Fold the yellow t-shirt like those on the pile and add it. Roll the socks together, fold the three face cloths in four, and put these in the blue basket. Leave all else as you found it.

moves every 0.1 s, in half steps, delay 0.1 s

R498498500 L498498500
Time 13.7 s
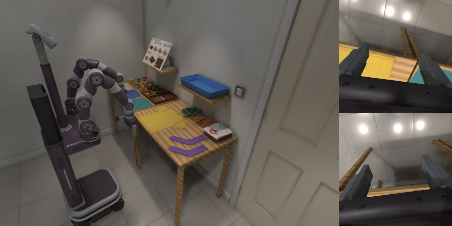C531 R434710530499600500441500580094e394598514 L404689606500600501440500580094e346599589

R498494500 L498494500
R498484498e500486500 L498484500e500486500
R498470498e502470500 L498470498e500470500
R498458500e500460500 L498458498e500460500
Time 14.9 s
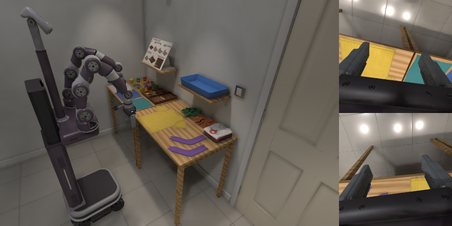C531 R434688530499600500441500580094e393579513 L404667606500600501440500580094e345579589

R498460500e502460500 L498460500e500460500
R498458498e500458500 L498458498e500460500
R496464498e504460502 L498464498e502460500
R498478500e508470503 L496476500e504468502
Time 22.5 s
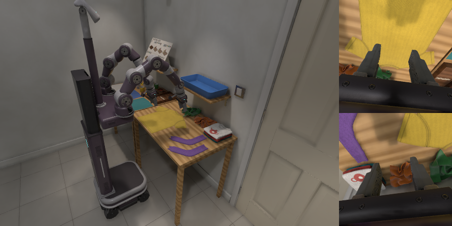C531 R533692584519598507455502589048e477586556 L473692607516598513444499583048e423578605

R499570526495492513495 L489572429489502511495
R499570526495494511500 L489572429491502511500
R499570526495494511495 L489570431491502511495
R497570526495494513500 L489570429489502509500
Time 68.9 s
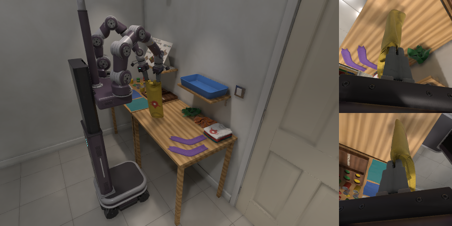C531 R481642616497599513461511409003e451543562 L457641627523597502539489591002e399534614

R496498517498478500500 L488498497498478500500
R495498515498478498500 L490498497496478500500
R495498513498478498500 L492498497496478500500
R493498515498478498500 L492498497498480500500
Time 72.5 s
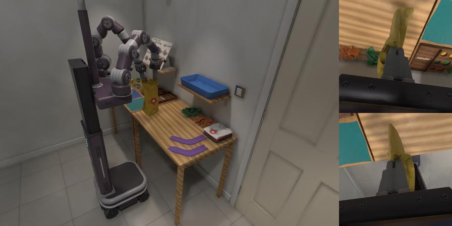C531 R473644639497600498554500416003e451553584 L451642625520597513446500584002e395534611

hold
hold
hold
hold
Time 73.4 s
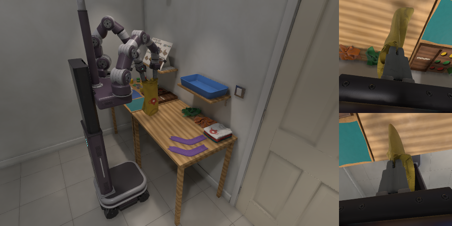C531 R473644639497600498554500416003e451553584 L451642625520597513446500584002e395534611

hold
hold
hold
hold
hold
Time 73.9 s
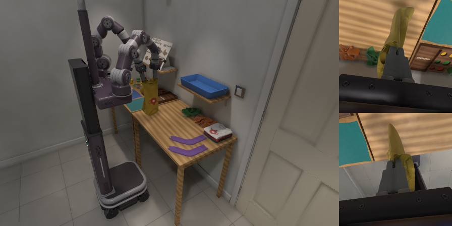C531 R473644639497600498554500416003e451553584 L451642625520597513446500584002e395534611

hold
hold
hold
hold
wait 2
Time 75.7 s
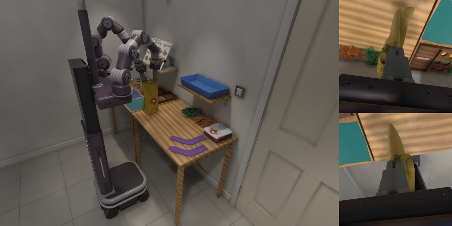C531 R473644639497600498554500416003e451553584 L451642625520597513446500584002e395534611

hold
hold
R501504494 L501504494
R507512489 L505512487
R512522483 L510522479e532506497
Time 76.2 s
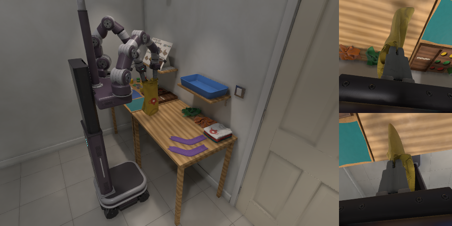C531 R473644638497600498554500416003e451553584 L451643625520597513446500584002e395534611

R518528478 L516530474e544508496
R520532474500500498500 L519532472e546514493
R519534470 L517534470e539520490
R517530470500500500500 L517532468
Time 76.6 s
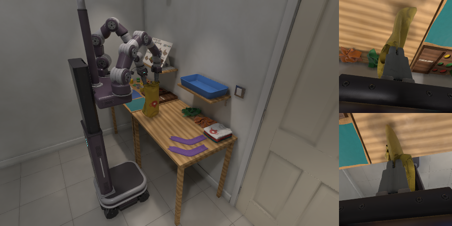C531 R477651634497600498554500416003e454554584 L455649620520597513446500584002e404536610

R517530470 L517532468
R517530470 L517530468498500500500
R519532468498500500500 L517532468
R519532468 L517532470
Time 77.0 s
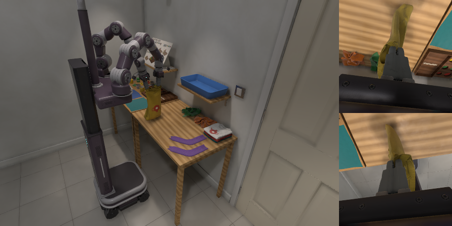C531 R481658628496600498554500416003e457556583 L459657614520597513446500584002e411542607

R519530468 L517532470
R519530468 L517532468
R517532468 L517530468498500500500
R517532468 L517530470
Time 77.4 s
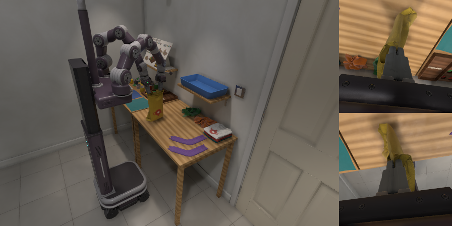C531 R486665621496600497554500416003e461559582 L463664607519597513446500584002e417549604

R517532470500500500500 L517532470500500500500
R519532472 L517532470
R517532470 L515532470
R517532470 L515532470
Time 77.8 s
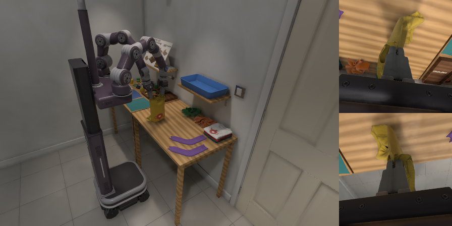C531 R490673615495600497553500415003e465562581 L468672601519597513446499584002e423556600

R517532470 L515532472
R517532472 L515532472
R517534472 L515532472
R515534470 L515534472
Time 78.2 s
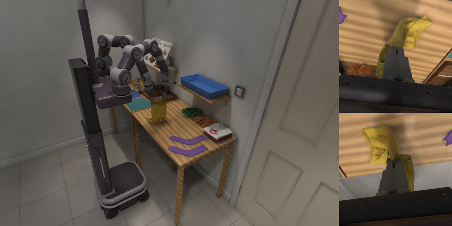C531 R494680608495600497553500416003e470566579 L472679594519597513446499584002e427563596

R517532472 L517534472
R515532472 L517532470
R515532470 L515532470
R515534470 L513534473
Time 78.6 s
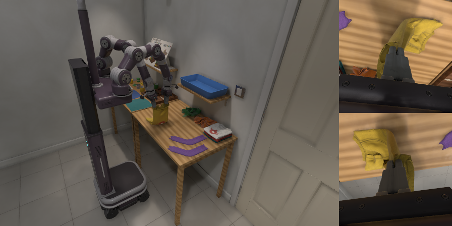C531 R498688602495600497553500416003e474571578 L476687588519597512446500584002e432571591

R516532474 L514532475
R510524481 L512522481
R507514487 L507514487
R501506494 L499506494
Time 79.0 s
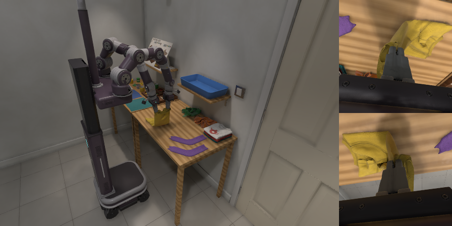C531 R502695597495600497553500416003e479577576 L479694583519597512446500584002e435578587

hold
hold
hold
hold
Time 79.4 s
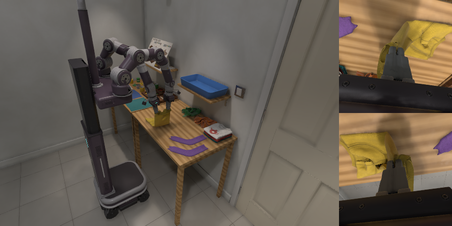C531 R502696596496600497553500415003e479577576 L480695582519597512446500584002e435580587

hold
hold
R498498502 L496498502
hold
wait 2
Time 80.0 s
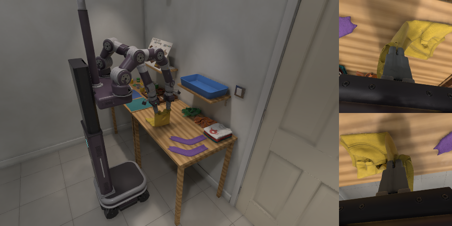C531 R502696596495600497553500415003e479578576 L479695582519597512446500584002e435579587

B500496500
B500484501
B500469502
B501458503
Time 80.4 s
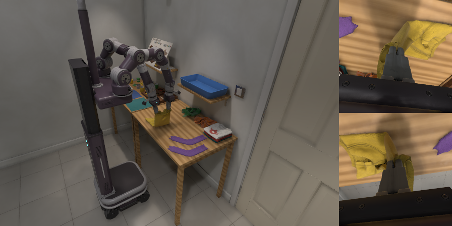C531 R503696595496600497554499416003e481578573 L480695581519597512446501584002e436579585

R505500487 B501454503
B500458502
B500469502
B500486501
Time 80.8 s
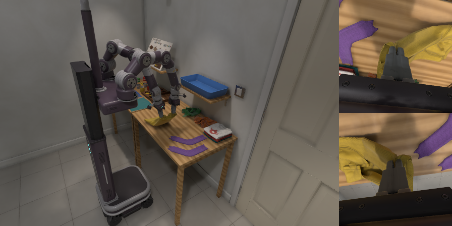C531 R514696578495600498554501416003e491578559 L492695564519597513445499584002e446579570

hold
hold
hold
hold
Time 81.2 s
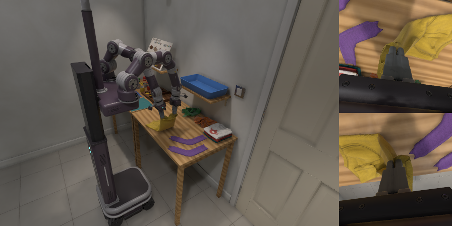C531 R514696577496600497554500416003e492577556 L492695563519597512445500584002e448579567

hold
hold
hold
hold
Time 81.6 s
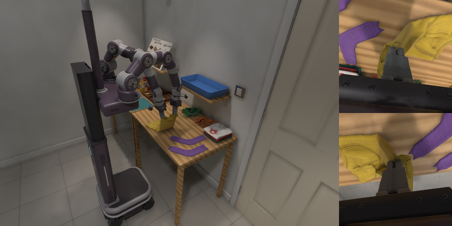C531 R515696576495600497554500416003e492577556 L493695562519597512445500584002e448579567

hold
hold
hold
R498504498e500508500 L498506498e500508500
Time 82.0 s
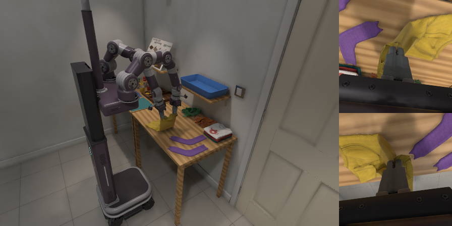C531 R515696577496600497554500416003e492577556 L492695562519597512445500584002e448579567

R498516500e500520500 L498518500e500520500
R498530500e500534500 L496530500e500532500
R498542500e502544502 L498542500e502542500
R498552500e502552504 L498552500e504552500
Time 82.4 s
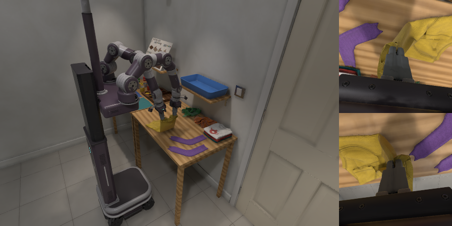C531 R515700576496600497554500416003e492582556 L493699562519597512445500584002e448584567

R498550500e502552502 L498550500e502550500
R498546500e500548500 L496546500e500548500
R496544500e500546500 L498542500e500546500
R496540500e500544500 L498540500e500542502
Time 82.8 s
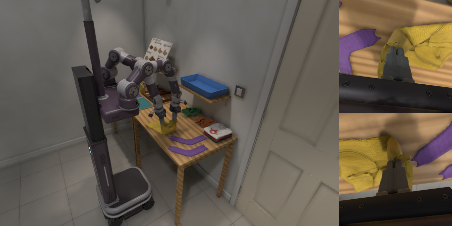C531 R515711576495600497554500416003e493593556 L493710562519597512445500584002e448595567

R498540500e500542500 L498540500e500542502
R498540500e500542500 L498540500e500542500
R498540500e500542500 L498538500e500540500
R498538500e500542500 L498538500e502540500
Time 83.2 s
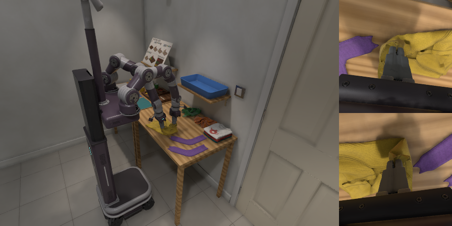C531 R515721576495600497554500416003e493602556 L493720562519597512445500584002e448604567

R498534498e500538498 L498534500e500538500
R498522500e498528498 L498524500e498528502
R498508500
hold
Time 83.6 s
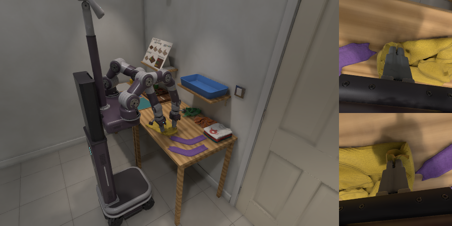C531 R515728576496600497554500416003e492610556 L493727562519597512445500584002e448612567

hold
hold
L498500500
hold
R500498496500502500500 L500500496
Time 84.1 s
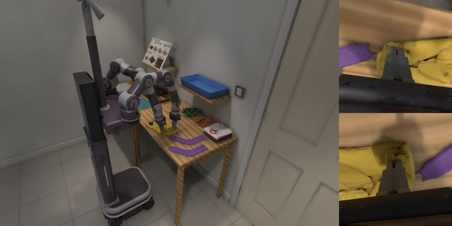C531 R515729576496600497554500416003e492610556 L493727562519597512445500584002e448612567

R503500492500504500500 L503500492
R511502485500508500500 L509502485
R516504480500512500500 L514506480
R516506478500512498500 L516508478
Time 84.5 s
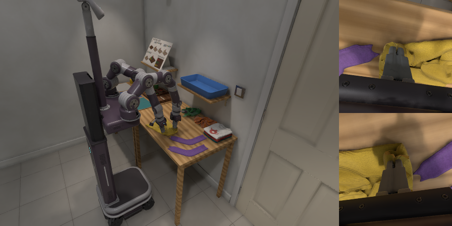C531 R517729574495600498550500414003e494610555 L494728560519597512445500584002e449613566

R516510478500512498500 L516510478
R516512478500512500500 L516512478498500500500
R516514478500512500500 L514514480498500502500
R514520480500510498500 L514518480496502504500
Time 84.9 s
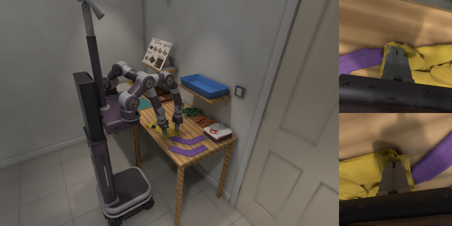C531 R521732569495600498542501409003e497612551 L498731555518598512445500584002e451617563

R514524480500508498500 L514522480496502504500
R509520485500506500500 L509518485496502502500
R505512491500504500500 L505510489
R502506496 L502504496498500500500
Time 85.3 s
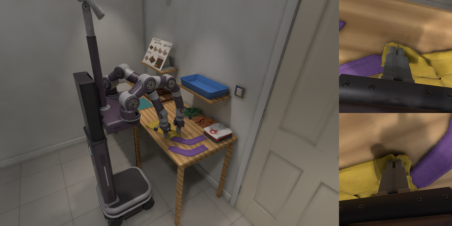C531 R524736565495600499536501407003e500616549 L501735551515598510446500584002e454622561

hold
R498498500
hold
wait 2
L496486500500500500522
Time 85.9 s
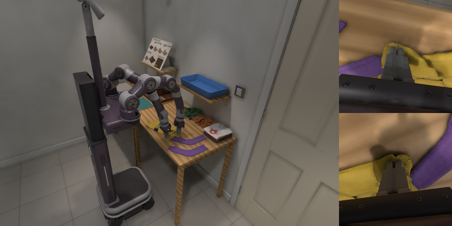C531 R524737565495600499536500407003e500617549 L502735551515598509446500584002e454623561

L494470503500500500524
L491448507
L483434514
L478442522
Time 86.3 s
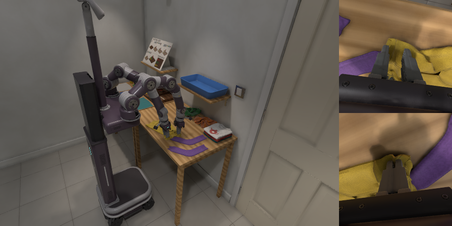C531 R524737565495600499536501407003e500617549 L501729551515598509446501584026e453617562

L473456531500500502500
L468468543
L463472554500500504500
L458476562
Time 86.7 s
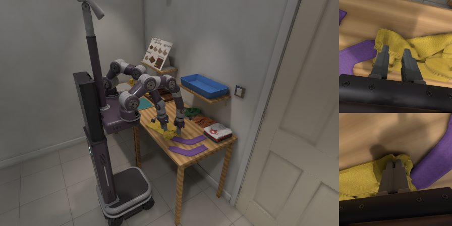C531 R524737565495600499536501407003e500617549 L495719558515599509447501585026e449606566

L453480569500498502500
L451484573498498502500
L451486575
L453492573500500504500
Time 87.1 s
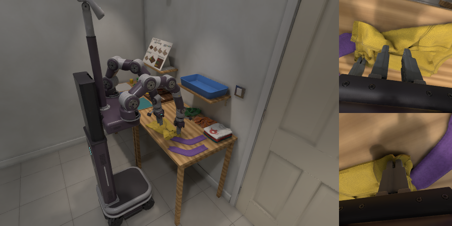C531 R524737565495600499536501407003e500617549 L486715572513599508446501584026e445598575

L457496569500500504500
L460498566
L462498566500500504500
L465500568498500504500
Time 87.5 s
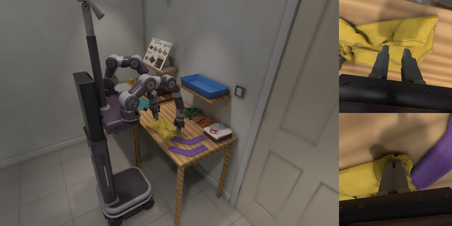C531 R524737565495600499536500407003e500617549 L477714588512599507446501584026e442593585

L467500568498500504500
L467502570
L471504567500500504500
L477502553
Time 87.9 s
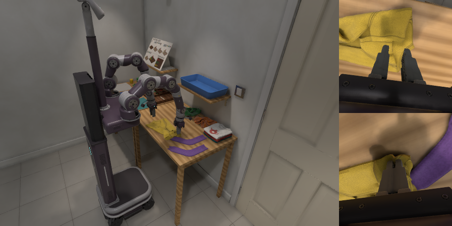C531 R524737565495600499536500407003e500617549 L470714603509599505447500584026e442591596

L485502534500498502500
L494500517
hold
hold
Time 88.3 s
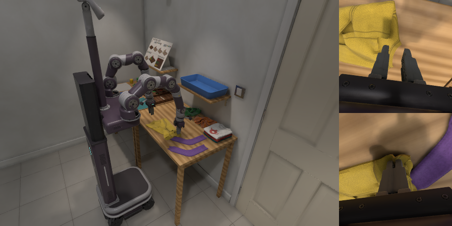C531 R524737565495600498536500407003e500617549 L466715611508600505446500584026e443591602

hold
hold
hold
hold
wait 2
